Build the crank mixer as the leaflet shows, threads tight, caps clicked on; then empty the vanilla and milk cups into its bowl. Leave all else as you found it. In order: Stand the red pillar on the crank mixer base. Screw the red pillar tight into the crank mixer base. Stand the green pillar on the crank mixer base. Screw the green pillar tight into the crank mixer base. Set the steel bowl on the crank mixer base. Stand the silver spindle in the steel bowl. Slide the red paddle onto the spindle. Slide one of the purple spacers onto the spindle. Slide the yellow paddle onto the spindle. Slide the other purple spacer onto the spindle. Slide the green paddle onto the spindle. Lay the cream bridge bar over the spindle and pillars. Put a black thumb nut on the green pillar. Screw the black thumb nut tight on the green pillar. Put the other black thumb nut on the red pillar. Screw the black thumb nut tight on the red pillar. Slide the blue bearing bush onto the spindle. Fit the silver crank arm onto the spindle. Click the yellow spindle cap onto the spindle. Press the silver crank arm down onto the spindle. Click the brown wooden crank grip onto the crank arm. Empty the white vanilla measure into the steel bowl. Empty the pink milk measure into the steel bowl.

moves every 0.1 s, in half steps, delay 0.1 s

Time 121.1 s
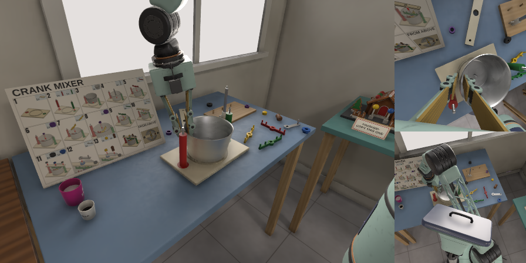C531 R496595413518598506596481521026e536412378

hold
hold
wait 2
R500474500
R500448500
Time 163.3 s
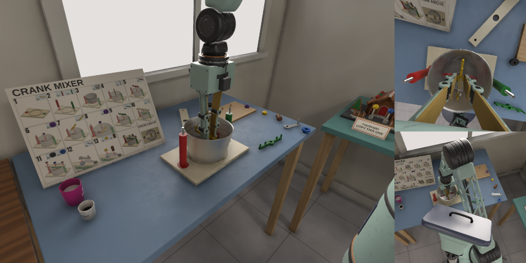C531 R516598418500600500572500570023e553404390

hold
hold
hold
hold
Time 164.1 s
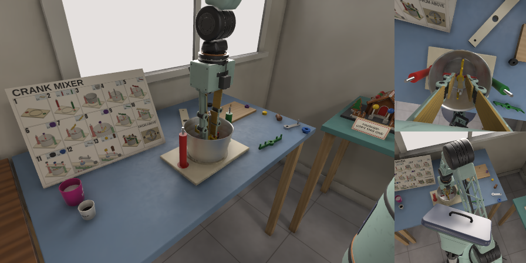C531 R516592418500600500572500570035e556401387

R500398500
R500402500
R502418503
R509444521499502498500
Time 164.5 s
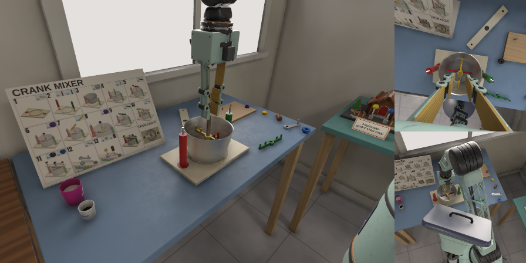C531 R517572418499600501572500570035e569390377

R523460543499504498522
R540476574497508499500
R554486599497512499500
R562494612499516498500
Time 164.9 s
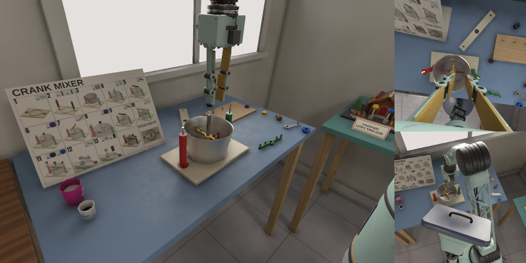C531 R524566432499600499576501565046e577388383

R563502614501516497500
R563508616503518498500
R565514615503518498500
R563518614505518497500
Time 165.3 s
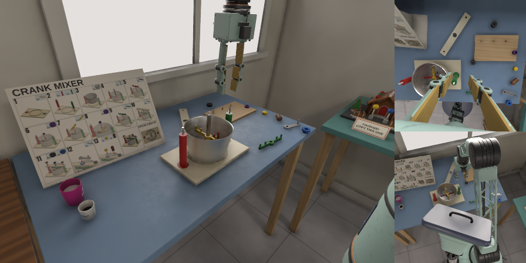C531 R538567457499600498583502555057e584392397

R565520615505518497500
R565524615505518497500
R563528614506518498500
R561532613506518498500
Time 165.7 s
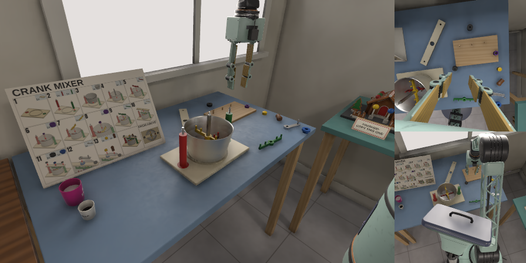C531 R550571478499600498589502545057e588397409

R562536612503518498500
R560542609503518498500
R560550609506518498500
R557558604506518498500
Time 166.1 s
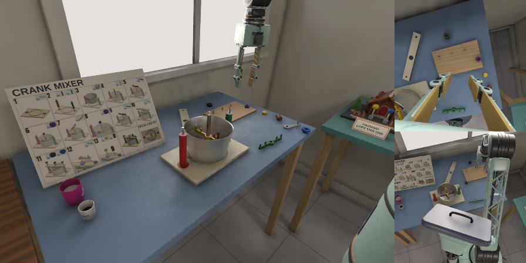C531 R563578501499600497594502533057e594407426

R552566595506516498500
R540572577506512498500
R530572554506510498500
R515560531
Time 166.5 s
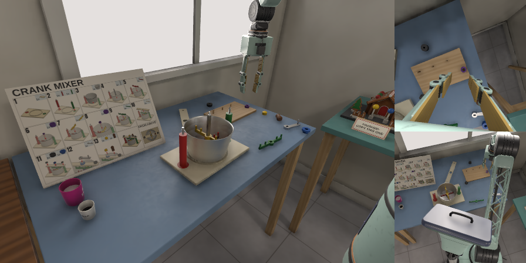C531 R574594521499600498597501522057e599424445

R506544513
R499526503
R500516500
R499506498
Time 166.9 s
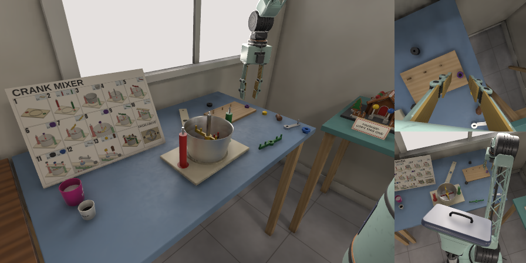C531 R574601522500600499598501522057e598428448

hold
hold
hold
R498520501
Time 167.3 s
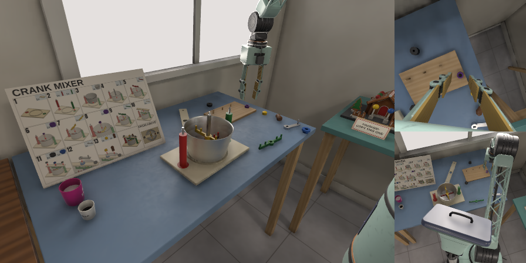C531 R574601522500600500598500522057e598428448

R498542501
R498552501
R499544498
R500528500
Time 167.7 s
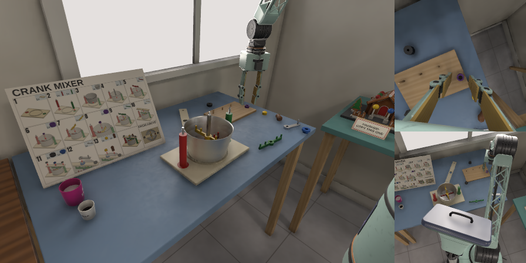C531 R574610522500600500598500522057e597434452

R500516500
R500506500
hold
hold
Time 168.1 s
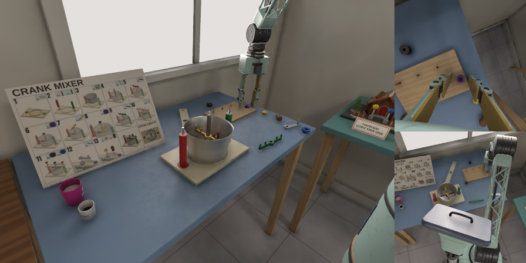C531 R574612522500600500598500522057e596435452

R500500500500500500460
R500502500500500500460
R500502500500500500460
R500500500500500500460
R500500500500500500472
